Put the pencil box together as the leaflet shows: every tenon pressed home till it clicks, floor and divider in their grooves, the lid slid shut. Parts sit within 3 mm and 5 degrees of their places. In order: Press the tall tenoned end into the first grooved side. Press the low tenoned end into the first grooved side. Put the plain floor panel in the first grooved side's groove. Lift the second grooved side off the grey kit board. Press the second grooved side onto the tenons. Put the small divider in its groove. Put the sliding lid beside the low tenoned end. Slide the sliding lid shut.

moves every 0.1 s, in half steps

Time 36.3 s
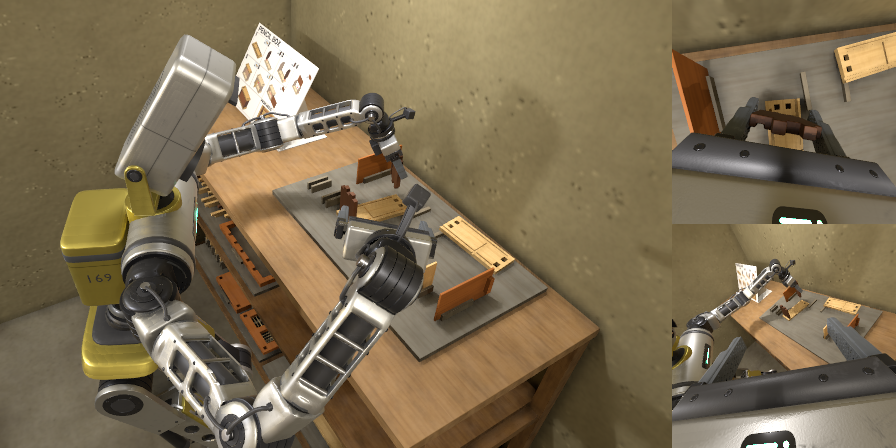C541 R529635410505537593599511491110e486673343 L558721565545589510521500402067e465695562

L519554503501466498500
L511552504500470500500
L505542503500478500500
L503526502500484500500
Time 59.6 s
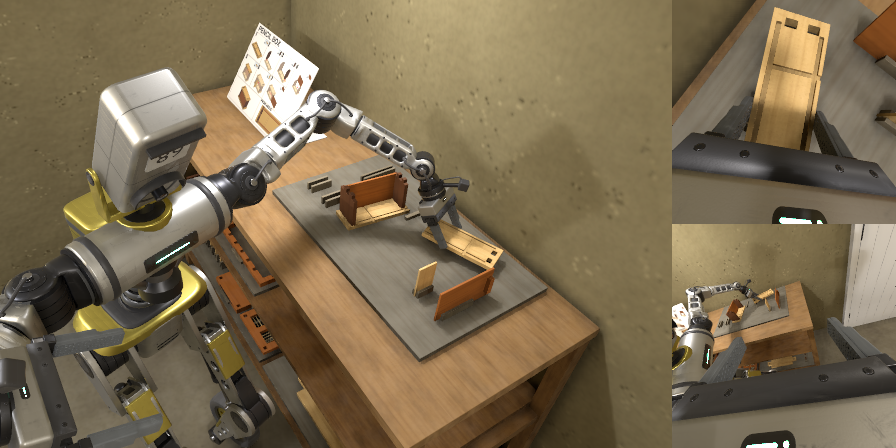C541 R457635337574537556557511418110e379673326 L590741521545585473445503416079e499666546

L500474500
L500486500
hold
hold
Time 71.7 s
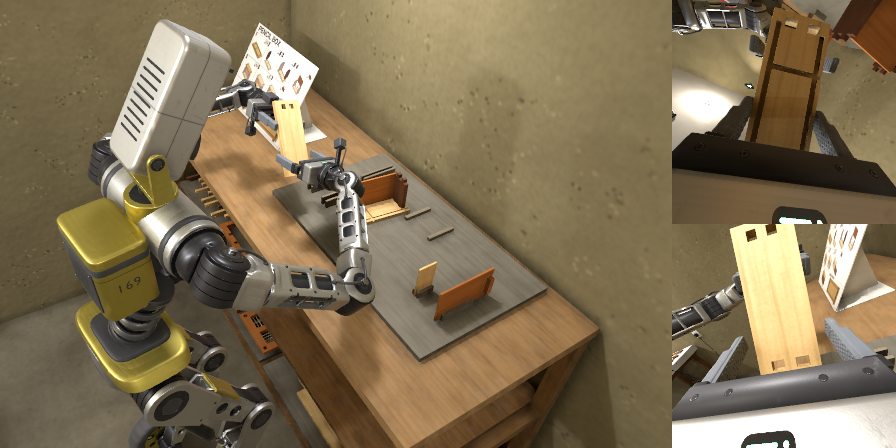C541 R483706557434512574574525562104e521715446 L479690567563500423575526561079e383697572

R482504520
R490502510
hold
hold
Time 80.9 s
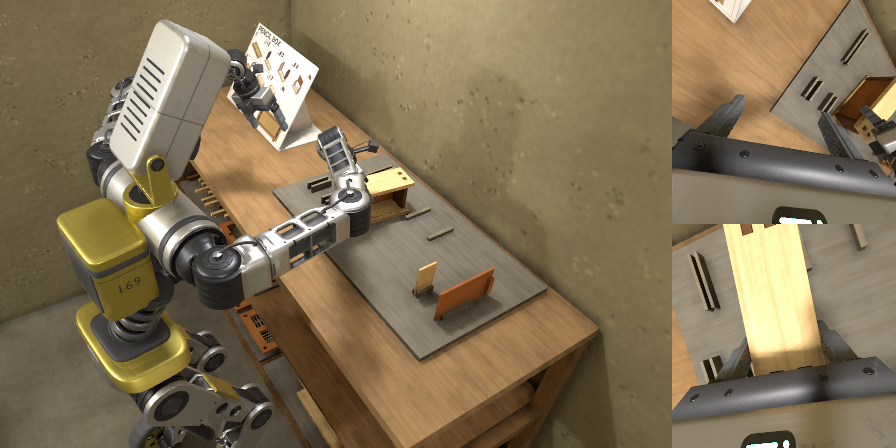C541 R531730549542588522545501411079e518678465 L463706589538591514583474450099e375679574

R500488500
R498486499
hold
R500496500
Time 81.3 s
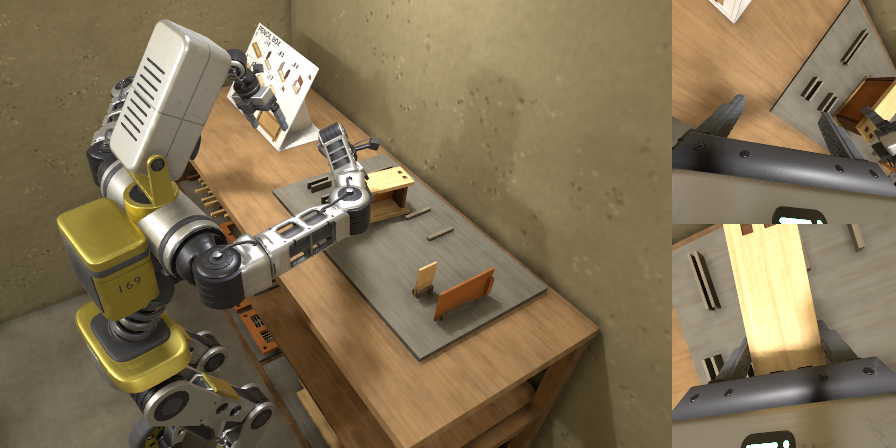C541 R531728549541589521545500411079e518677466 L464705589538591514583473450099e375679574

hold
R498498499
R487494490501502498500
R477492480502506497500
R472492476504516497500
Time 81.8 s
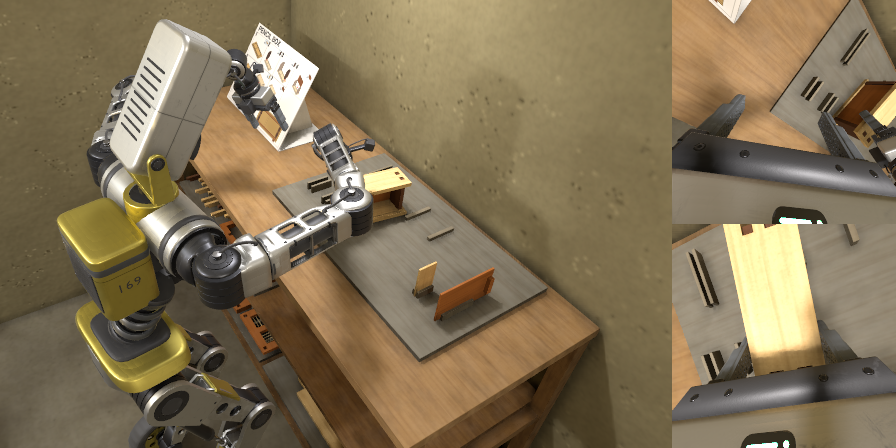C541 R527727546543588521542501409079e519677465 L464705589538591514583473450099e375679574

R477496476501526498500
R479496479501532498500
R482496479501534498500
R482496479500534500500
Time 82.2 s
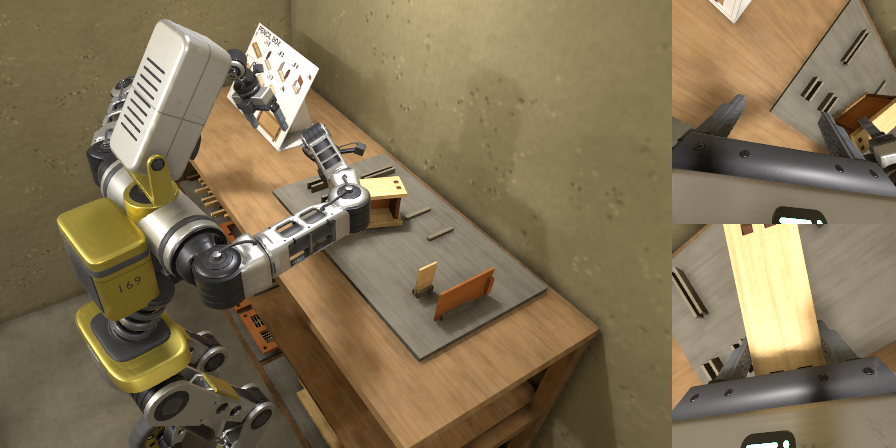C541 R523727541547588510519501402079e518676466 L463706589538591514583474450099e375679574

R485498478500534500500
R488500477501534498500
R490498476499534497500
R496498475498534499500
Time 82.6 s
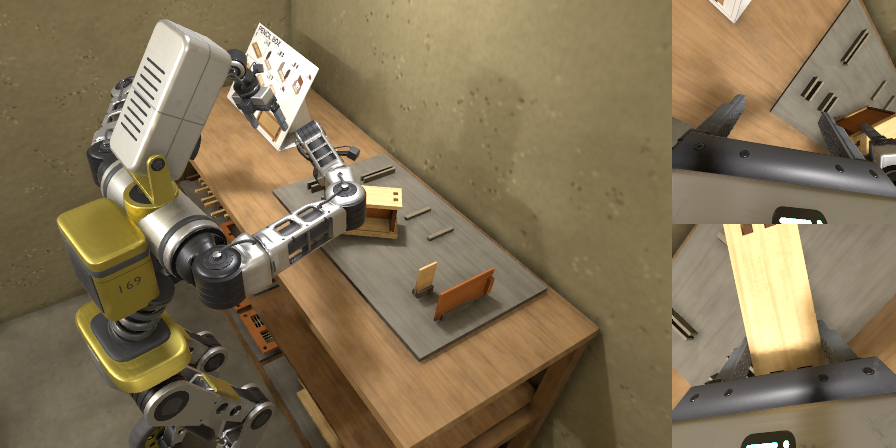C541 R521727536548588497492501400079e516677468 L463706589538591514583474450099e375679574

R501498473500534500500
R506498473501534498500
R509498475501534498500e498486499
R509500480498530499500e496478500
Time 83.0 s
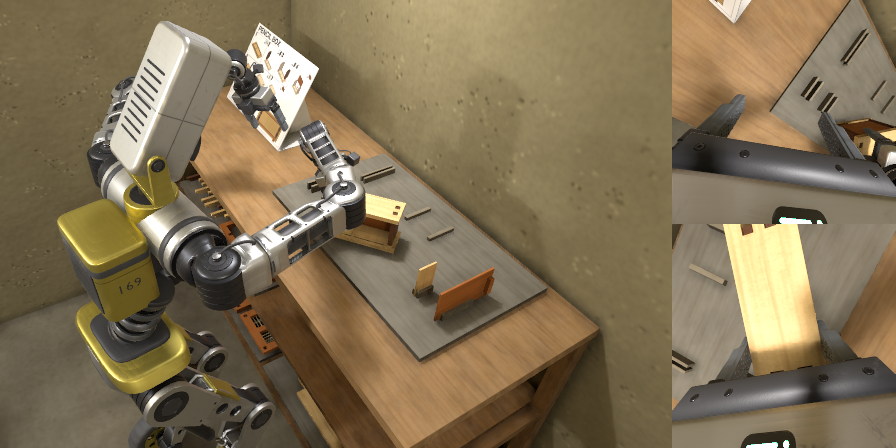C541 R522727530545588485466501406079e515676469 L464706589538591514583473450099e375679574

R509498484498526499500e495480502
R504504489501518498500e497484501
R501512494501508498500e498494503
R501514498499502497500
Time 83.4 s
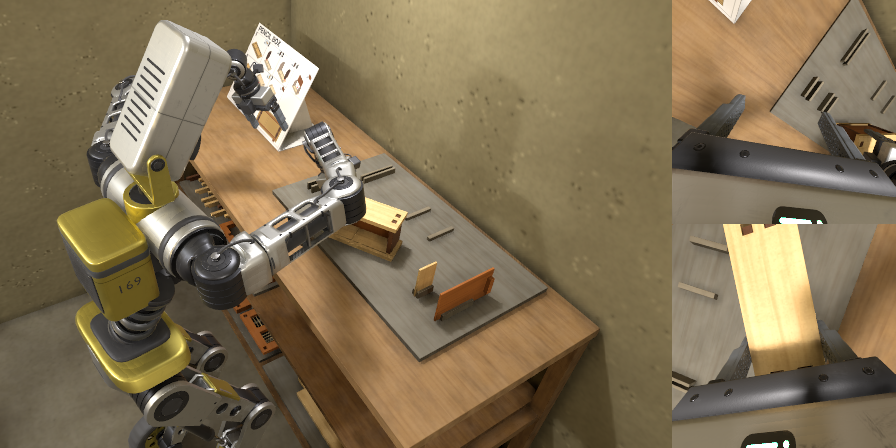C541 R523729528543588480456501410079e515673469 L464705589538591514583474450099e375679574

R499516497
hold
R498510499
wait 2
R500506500
R500504500
R500500500
R500498500
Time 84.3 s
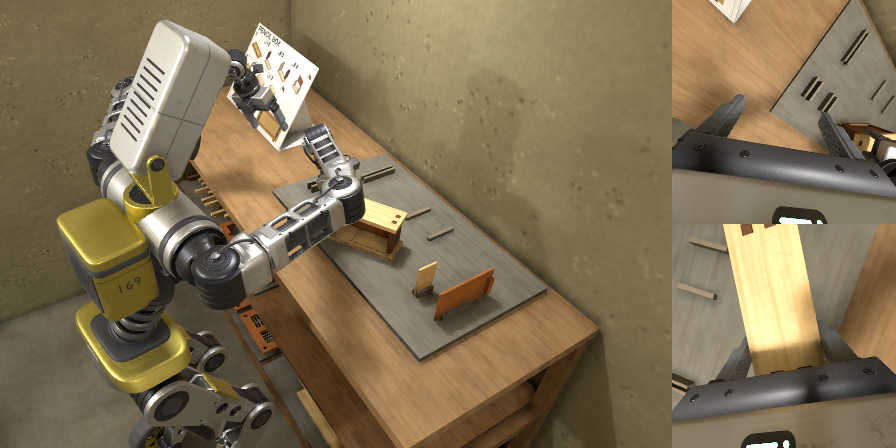C541 R523730528544588480456501410079e514674469 L463706589538591514583474450099e375679574

hold
R500500500499500502520
hold
R500500500500500500500
hold
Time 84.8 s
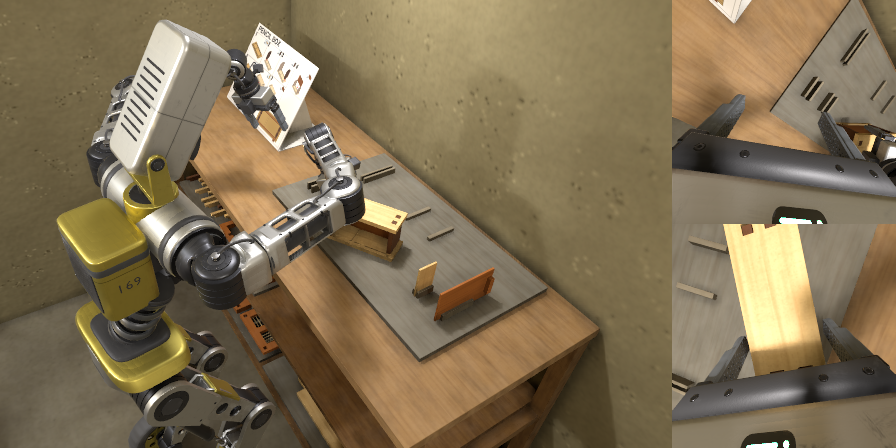C541 R523729528544588480456501410099e514674469 L463705589538591514583473450099e375679574

R498498499
R492482502
R484464507
R480446507500496500500e486454504
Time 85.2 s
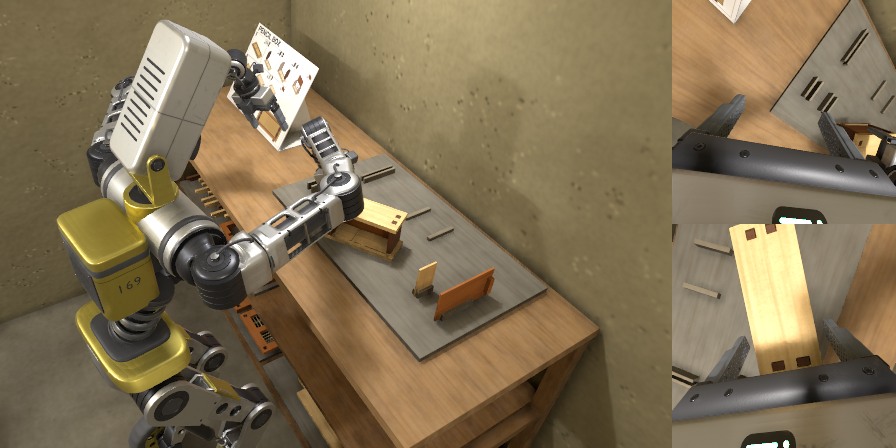C541 R521724529543588480456501410099e514672470 L463706589538591514583474450099e375679574

R483438497501490498500e493436492
R508456465499480497500e522438457
R536482435499470497500
R547498423500466496500
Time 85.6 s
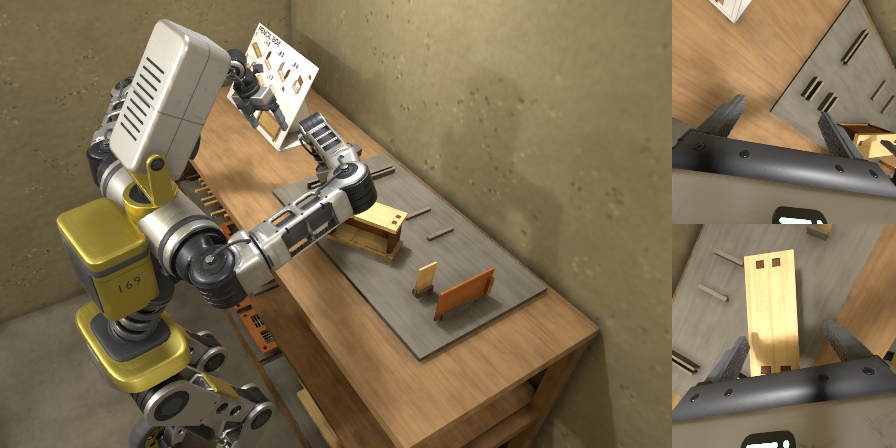C541 R525716520549587488473502404099e518660461 L463706589538591514583473450099e375679574

R547504423500464496500
R547508423500464496500
R547512423499464497460
R546514425497464496460
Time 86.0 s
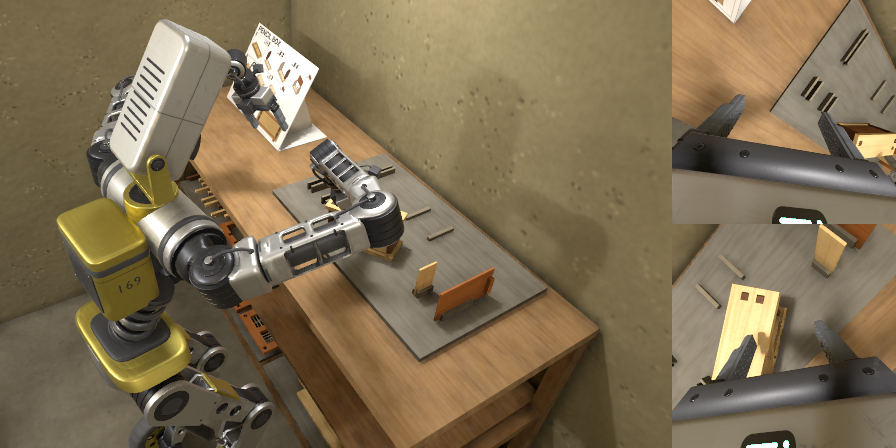C541 R535718503553585503501503400064e529659438 L463706589538591514583473450099e375679574

R544514424498464495460
R543516426500464496470e513512381
R545518427500464496500
R545520427498464495500
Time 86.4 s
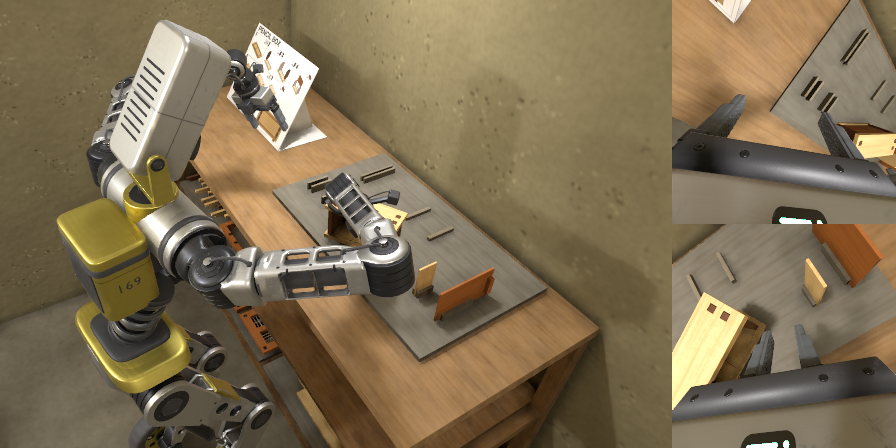C541 R545722487553583518529502404029e533662412 L463706589538591514583473450099e375679574

R545522427498466495500
R544524433500466496500
R540528440500468496500
R530528455499476497500
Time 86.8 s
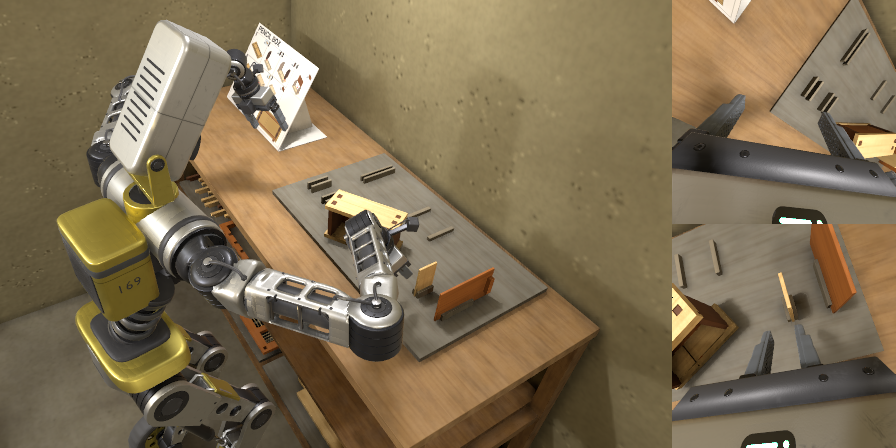C541 R554728473550581530551501414029e528671387 L463705589538591514582473450099e375679574

R521522475499484497500
R510512490
R504504497500498500500
hold
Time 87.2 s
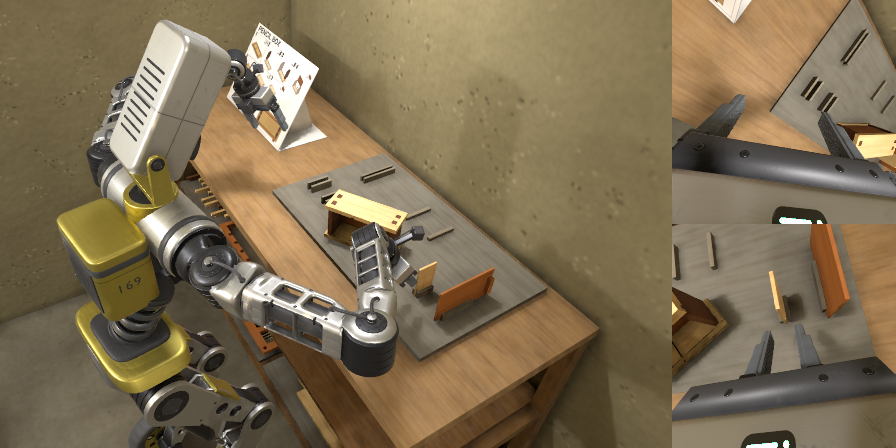C541 R556730471549581533556500417029e526674381 L463706589538591514583473450099e375679574

hold
R506512506
R515526510
R522536514e512496520
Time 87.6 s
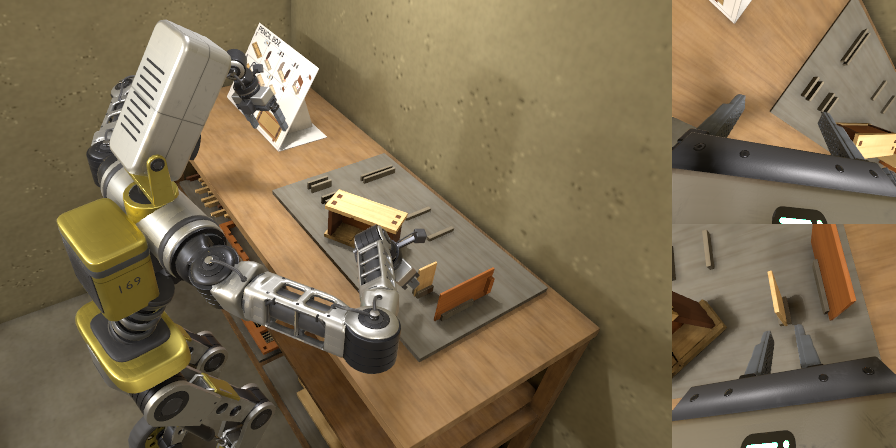C541 R558734472549581533556500417029e526674383 L463706589538591514583474450099e375679574

R523538517e513496526
R521536516
R518532512
R516524509
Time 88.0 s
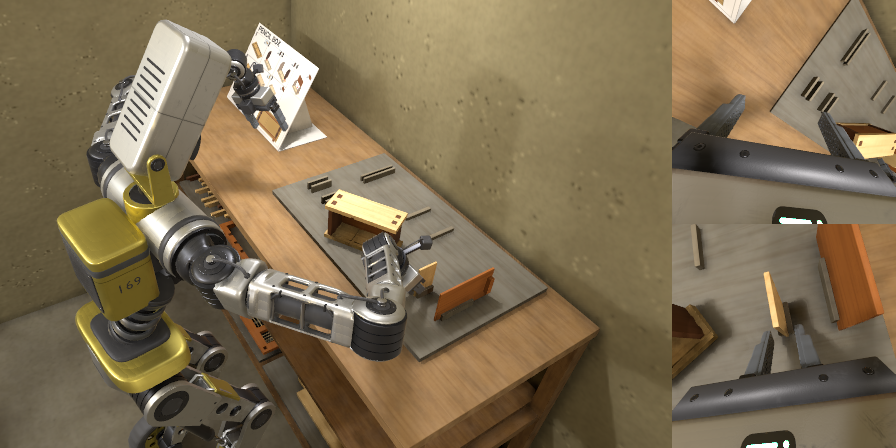C541 R562741476549581533556500417029e529674389 L463706589538591514583474450099e375679574

R512518507
R506510506
hold
hold
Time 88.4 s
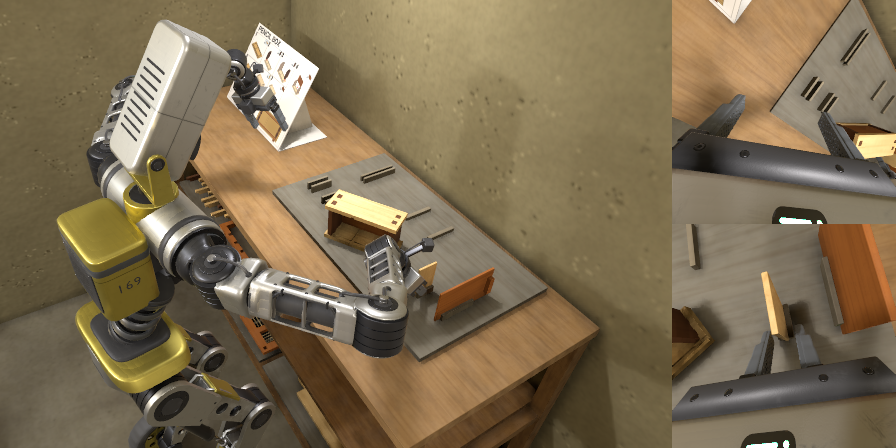C541 R564743476549581533556500417029e530675390 L463706589538591514583473450099e375679574

R501500498500500500470
hold
R500500500
hold
R500498500
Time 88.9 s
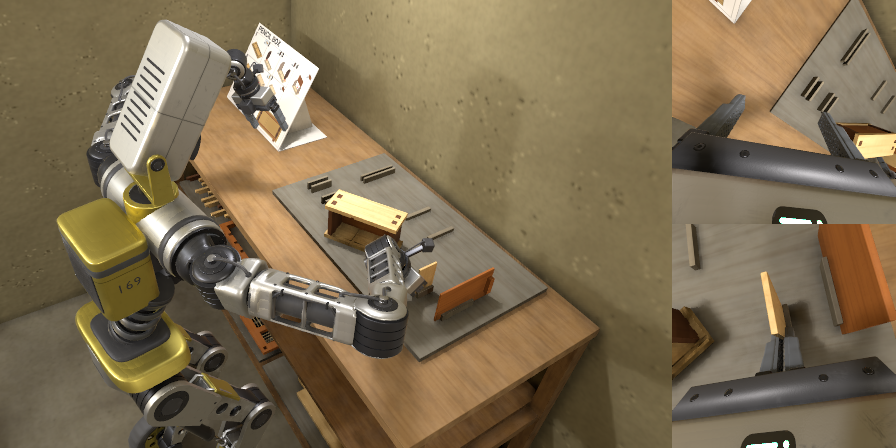C541 R564743476549581533556500417005e530675390 L463706589538591514583473450099e375679574

R500488500
R500476500
R500466500
R500462500
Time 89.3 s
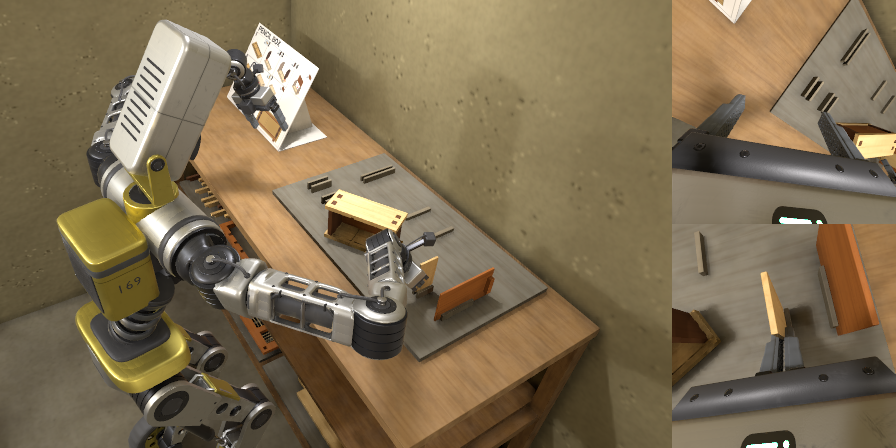C541 R564737476549581533556500417005e529674389 L463706589538591514583473450099e375679574

R500466500
R500476500
R500488500
hold
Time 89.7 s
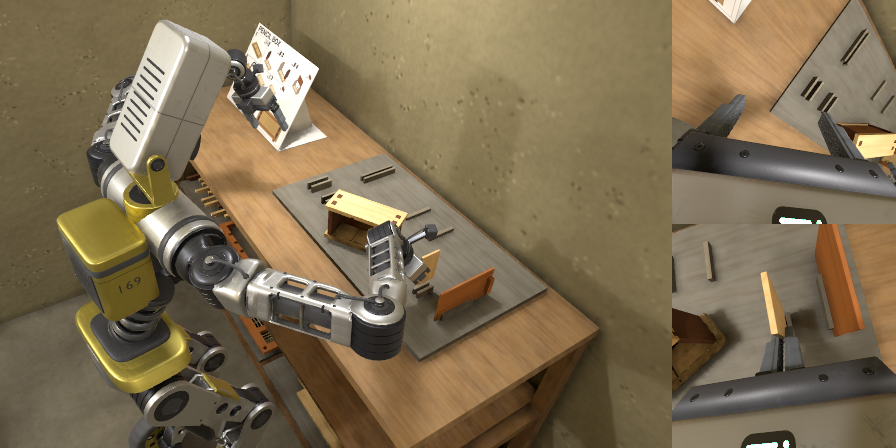C541 R564733476549581533556500417005e529673388 L463706589538591514583473450099e375679574

hold
R483502509500494500500
R466504520500490500500e503492506
R449504531500484500500e506488515
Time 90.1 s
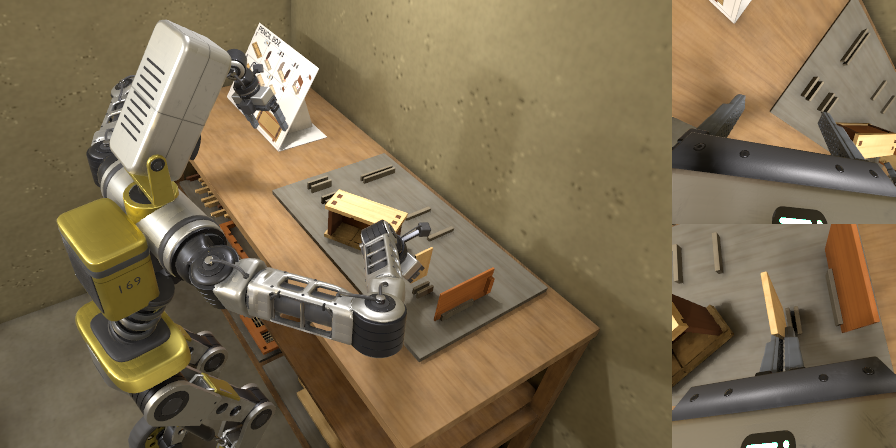C541 R559734479547581535560500420005e529672389 L463705589538591514583474450099e375679574

R433504538500480500500
R424506542500478500500
R421508543500476500500
R421506543500474500500
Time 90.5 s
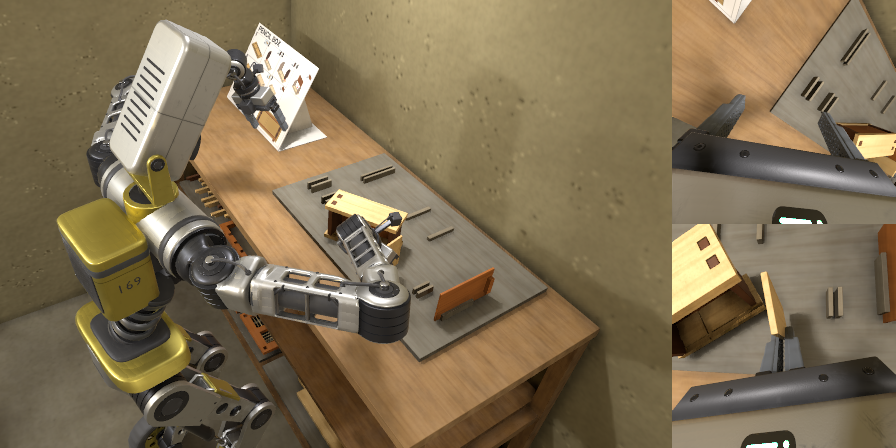C541 R542735488540581543573500432005e531671395 L463706589538591514583474450099e375679574

R421508543502476501500e511492543
R422508546502476501500
R424510547500476500500
R429516545500476500500
